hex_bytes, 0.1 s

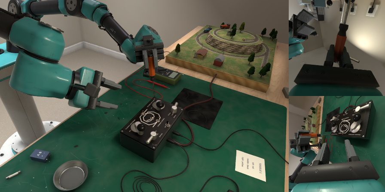R -73 316 419, 81 50 30, -13 66 -74, 44. L 31 266 541, 5 1 -100, 99 -16 5, 17. Camera 465, 3 60 80, 100 -4 0

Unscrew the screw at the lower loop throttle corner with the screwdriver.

7FF7FF80080080080087580180A7FD7027FF7D7FFF
